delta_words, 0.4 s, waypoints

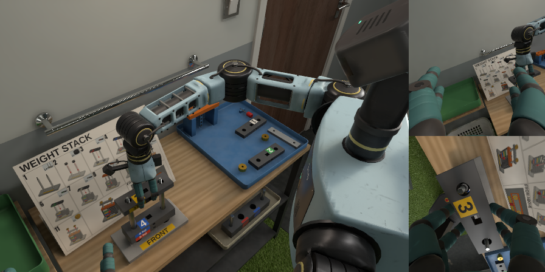R -144 676 533, 0 100 0, -36 0 93, 49, tips 18 -40 131, 19 26 131, -19 40 131, -19 -26 131. L -195 455 208, -51 7 86, 83 32 47, 112, tips 19 66 131, 19 -66 131, -19 -66 131, -19 66 131. Base. Camera 871, 2 66 75, 100 -3 0

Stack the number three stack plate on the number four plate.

R right 1 down 76 near 1 cw 3 close 15t500524496i499461481m498461488r499539480 L right 0 tipaway 0 B500499501
